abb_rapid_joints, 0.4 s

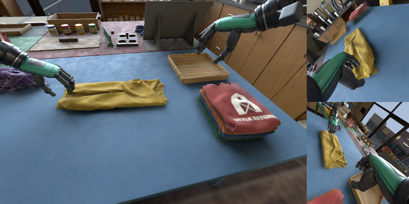R joints 93 68 -56 100 104 -62 -19, 588 -234 195, 18 19 -97, 65 72 26, 46, tips 15 17 125, 21 77 126, 4 77 126, -13 77 122, -28 79 109. L joints 95 49 -75 56 121 -85 -79, 620 300 39, -1 -7 -100, -10 99 -7, 46, tips 15 -16 124, 21 -77 125, 4 -78 125, -13 -78 122, -27 -80 110. Torso joints 141. Base. Head -6 30. Camera 205 -10 378, 70 -9 -71, -10 -99 3
T_ROB_R: MoveAbsJ [92.6,67.8,-56.3,99.7,104.0,-62.2,-18.8], vmax, fine, tool0;
T_ROB_R: g_MoveTo 45.8;
T_ROB_R: Set_thumb [14.6,16.5,124.6];
T_ROB_R: Set_index [21.1,77.3,125.8];
T_ROB_R: Set_middle [3.8,77.4,125.7];
T_ROB_R: Set_ring [-13.0,77.3,121.8];
T_ROB_R: Set_little [-27.9,79.2,109.0];
T_ROB_L: MoveAbsJ [95.3,48.8,-74.5,55.5,120.5,-85.4,-79.1], vmax, fine, tool0;
T_ROB_L: g_MoveTo 45.8;
T_ROB_L: Set_thumb [15.0,-16.5,124.3];
T_ROB_L: Set_index [21.2,-77.0,125.2];
T_ROB_L: Set_middle [4.2,-77.5,125.5];
T_ROB_L: Set_ring [-12.6,-77.9,121.7];
T_ROB_L: Set_little [-27.1,-79.9,109.7];
Set_torso [140.9];
Set_base [0.0,0.0,0.0];
Set_head [-6.0,29.9];

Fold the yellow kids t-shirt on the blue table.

T_ROB_R: g_MoveTo 45.5;
T_ROB_R: Set_thumb [14.7,16.4,124.6];
T_ROB_R: Set_index [21.1,76.7,125.8];
T_ROB_R: Set_middle [3.9,77.5,125.7];
T_ROB_R: Set_ring [-12.9,77.1,121.8];
T_ROB_R: Set_little [-27.9,79.3,109.0];
T_ROB_L: MoveAbsJ [93.6,48.8,-74.3,56.1,120.3,-84.2,-80.3], vmax, fine, tool0;
T_ROB_L: g_MoveTo 46.1;
T_ROB_L: Set_thumb [15.1,-16.2,124.3];
T_ROB_L: Set_index [21.2,-76.5,125.2];
T_ROB_L: Set_middle [4.2,-77.6,125.5];
T_ROB_L: Set_ring [-12.5,-78.1,121.7];
T_ROB_L: Set_little [-27.0,-79.9,109.7];
Set_base [0.0,-0.1,0.0];
